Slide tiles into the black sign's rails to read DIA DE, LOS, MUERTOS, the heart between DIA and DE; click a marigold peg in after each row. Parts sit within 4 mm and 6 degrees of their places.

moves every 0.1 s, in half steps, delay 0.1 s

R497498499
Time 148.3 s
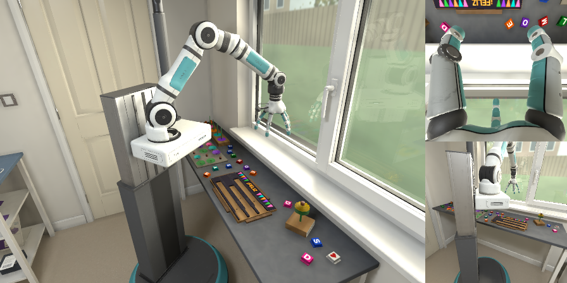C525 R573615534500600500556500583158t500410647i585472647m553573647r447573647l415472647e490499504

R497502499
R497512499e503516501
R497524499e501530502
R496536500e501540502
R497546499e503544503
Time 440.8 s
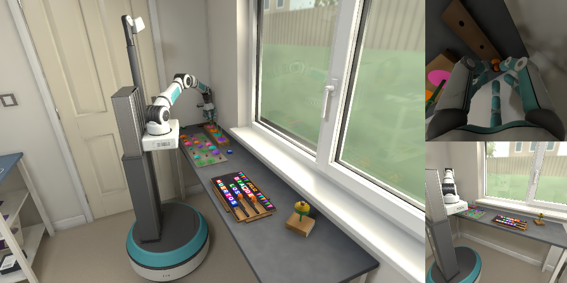C525 R488674755510599508593488534033t500475647i523492646m514520646r486519646l477492647e445572663

hold
R497498499
R500500500
R501506502
R501512502
R500518500
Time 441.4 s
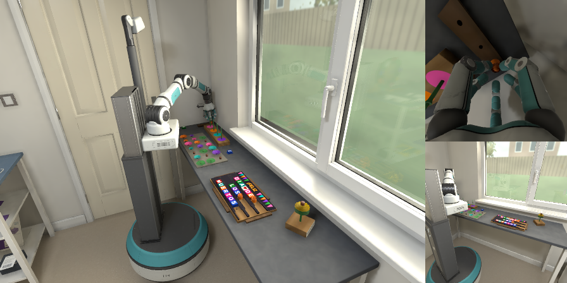C525 R489675755510599508593488534033t500475647i523492646m514520646r486519646l477492647e445573663

R499522498
R498516496
R498508496
hold
hold
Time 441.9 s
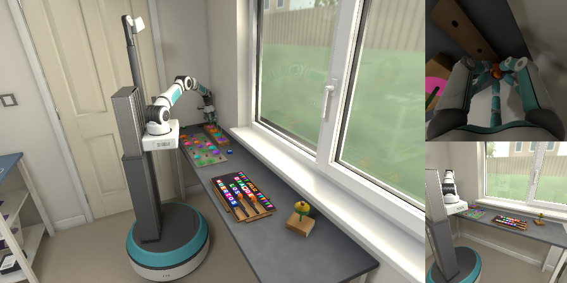C525 R489679755510599508593488534033t500475647i523492646m514520646r486519646l477492647e445575664

hold
R497498499t500504500i498501501m499498501r502498501l504501500
Rt500507500i495502501m497495501r504495501l507502500
Rt500510500i491503500m495492500r506493500l510503500
R499498498t500505500i494502500m496495500r504495500l506502500
Rt500501499r504495499l505502499
Rt500508495i488504493m492490493r507490493l511504493
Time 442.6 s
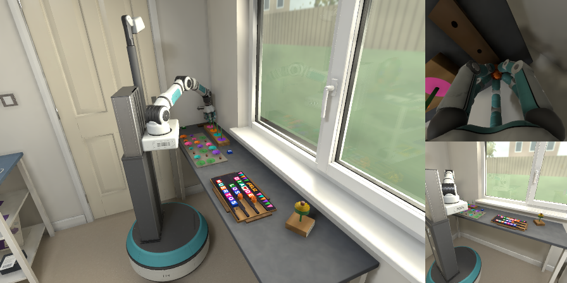C525 R489679756510599508593488534021t500482648i518494648m512515648r489515648l483494648e445576664

R498498496t500516490i478507485m486481485r513482485l521507485
R498492496t500516491i478507485m486481485r513482485l521507485
R499482498t500514492i480507487m488482487r513484487l520507487
R499476498m488482487
R499470498
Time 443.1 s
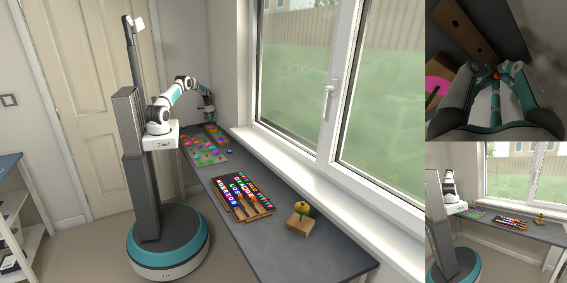C525 R489678755510599508593488534018t500484646i517494646m510514647r490513646l485495646e445575664

R498454496
R499438492
R500430470500498500500
R506426443500496500500
R511426410500492500500
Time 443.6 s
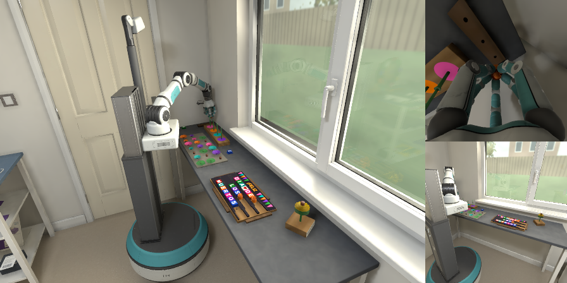C525 R489665753510599508593487534018t500484646i517494647m510514647r490513646l485495646e444566660

R515430384498488501500t500516491i477507484m487480484r515483485l522508485
R521434367498486501500t500515492i478507486m487481486r515484487l520508487
R524440359498486501500t500517490i476508483m486478483r516482484l523508484
R527460355498486501500t500518489i473509481m484476481r517479482l525509482
R531482356498486501500t500519488i472509480m483475479r518478481l527509480
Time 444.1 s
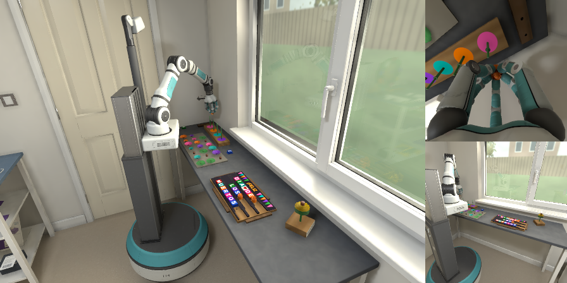C525 R494647722509599509589487544017t500484646i517494646m511514647r490513646l485495646e442538637

R535496356498486501500
R536498358498486501500r518479481
R536498358498486501500
R538498357497486499500
R536498358497486499500
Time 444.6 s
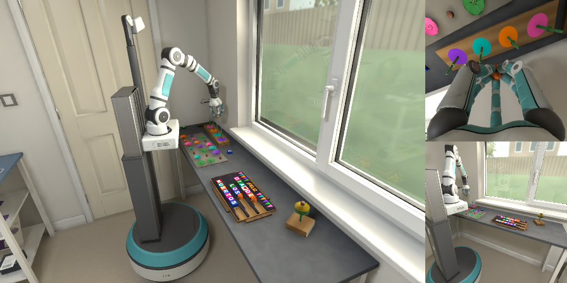C525 R504645682507599510582488556017t500484646i517494646m511514646r490513646l485495646e439526615

R534498357498486501500
R534498357498486501500
R534498357497486499500
R529498356497486499500
R525498356498486501500
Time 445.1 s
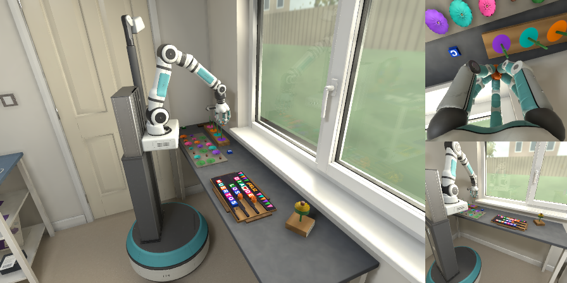C525 R513645643506599511573488567017t500484646i517494646m511514646r490513646l485495646e436521600

R522498355498486501500
R518500355497486499500
R513498355497486499500
R510498354498486501500
R508498353500486500500
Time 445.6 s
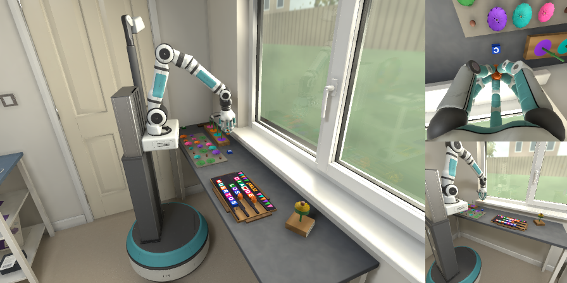C525 R518645604504599511564488576017t500484646i517494646m511514646r490513646l485495646e435520590

R503500352498486501500
R501500351497486499500i472510479r519480481l526509481
R498498350497486499500
R495498349498486501500
R494502350498486501500
